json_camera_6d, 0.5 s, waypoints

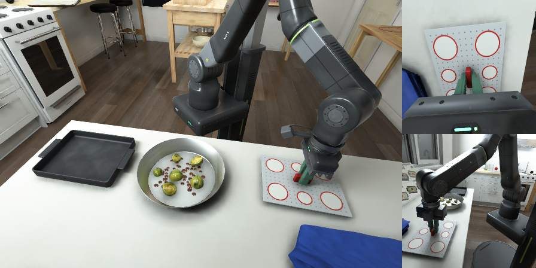R 283 120 549, -3 75 66, 19 -65 74, 12. Camera 1280, 3 -75 -66
{"arm": {"position": [0.283, 0.120, 0.549], "rotation": [-0.982, -0.147, 0.121, 0.188, -0.646, 0.740], "gripper": 0.012}}

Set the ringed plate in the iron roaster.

{"arm": {"position": [0.240, 0.051, 0.496], "rotation": [-0.982, -0.146, 0.122, 0.188, -0.645, 0.741], "gripper": 0.000}}
